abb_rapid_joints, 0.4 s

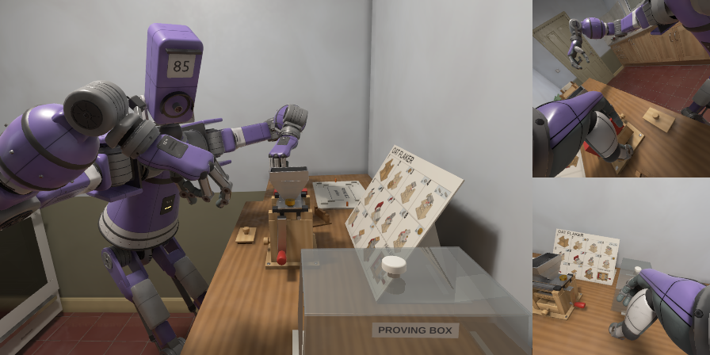R joints 117 70 -56 95 109 -79 16, 509 -271 265, -13 41 -91, 94 35 3, 40, tips 15 19 124, 23 74 125, 6 74 125, -10 40 66. L joints 130 77 -83 124 125 -68 -36, 378 177 175, 1 -7 -100, -12 99 -7, 23, tips 15 -20 124, 15 -73 126, 6 -43 74, -10 -40 66. Torso joints 372. Base. Camera 912 -657 437, -55 79 -25, 83 56 -6
T_ROB_R: MoveAbsJ [117.5,70.2,-56.0,95.2,108.9,-79.2,16.1], vmax, fine, tool0;
T_ROB_R: g_MoveTo 40.0;
T_ROB_R: Set_thumb [15.1,19.4,124.3];
T_ROB_R: Set_index [23.4,74.3,125.5];
T_ROB_R: Set_middle [6.2,74.4,125.1];
T_ROB_R: Set_ring [-10.0,40.3,65.7];
T_ROB_L: MoveAbsJ [130.3,76.5,-82.8,124.5,124.8,-68.3,-35.9], vmax, fine, tool0;
T_ROB_L: g_MoveTo 22.9;
T_ROB_L: Set_thumb [14.9,-20.4,124.3];
T_ROB_L: Set_index [14.8,-73.2,125.8];
T_ROB_L: Set_middle [6.2,-43.5,74.1];
T_ROB_L: Set_ring [-10.4,-40.3,65.7];
Set_torso [372.0];
Set_base [0.0,0.0,0.0];

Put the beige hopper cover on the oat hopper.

T_ROB_R: MoveAbsJ [123.2,76.3,-52.3,100.6,100.1,-81.6,4.6], vmax, fine, tool0;
T_ROB_R: Set_thumb [15.3,19.5,124.3];
T_ROB_R: Set_index [24.1,74.3,125.2];
T_ROB_R: Set_middle [6.3,74.4,125.2];
T_ROB_R: Set_ring [-10.0,40.3,65.1];
T_ROB_L: MoveAbsJ [126.6,63.1,-89.8,130.4,122.6,-64.6,-46.7], vmax, fine, tool0;
T_ROB_L: g_MoveTo 23.3;
T_ROB_L: Set_thumb [15.0,-19.8,124.3];
T_ROB_L: Set_index [14.5,-73.2,125.8];
T_ROB_L: Set_middle [6.1,-43.5,74.2];
T_ROB_L: Set_ring [-10.4,-40.3,65.8];
